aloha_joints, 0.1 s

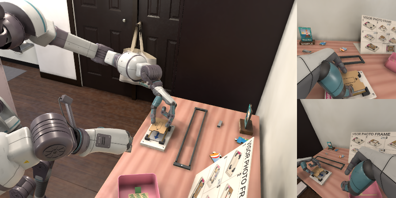R joints 60 65 -28 113 89 -56 40, 680 -251 243, -9 66 -74, 99 12 -1, 10, tips 21 36 153, 23 79 155, 9 54 92. L joints 65 46 -47 100 70 -48 41, 765 114 70, -10 -63 -77, -99 14 1, 29, tips 22 -24 153, 22 -92 155, 9 -55 79. Torso joints 472. Base. Camera 878 -799 776, -16 83 -54, 97 22 4
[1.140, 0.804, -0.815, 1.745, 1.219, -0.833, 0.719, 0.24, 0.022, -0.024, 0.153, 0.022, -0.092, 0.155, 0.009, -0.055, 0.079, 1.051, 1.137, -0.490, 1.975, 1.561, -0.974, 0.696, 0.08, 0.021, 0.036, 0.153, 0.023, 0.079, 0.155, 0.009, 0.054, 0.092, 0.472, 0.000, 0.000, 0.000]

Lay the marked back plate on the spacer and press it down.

[1.130, 0.783, -0.832, 1.745, 1.151, -0.830, 0.753, 0.11, 0.022, -0.031, 0.153, 0.022, -0.085, 0.154, 0.009, -0.055, 0.079, 1.051, 1.137, -0.489, 1.975, 1.561, -0.974, 0.697, 0.08, 0.021, 0.036, 0.153, 0.023, 0.080, 0.155, 0.009, 0.054, 0.093, 0.472, 0.000, 0.000, 0.000]
